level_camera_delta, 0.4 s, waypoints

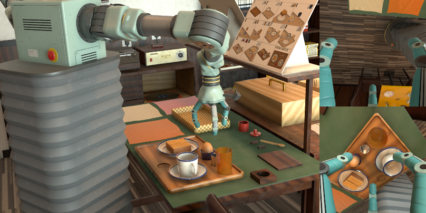R 149 528 1427, 0 100 1, -84 0 -54, 89, tips 0 -52 146, 45 26 146, -46 27 146. L -404 218 2016, 0 100 0, 79 0 -61, 142, tips 0 82 147, 71 -41 147, -71 -41 147. Base. Camera 702, -2 30 95, 100 6 0

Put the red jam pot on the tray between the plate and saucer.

R562475533500438499501t500500500i500500500m500500500 L500500500 B500500500
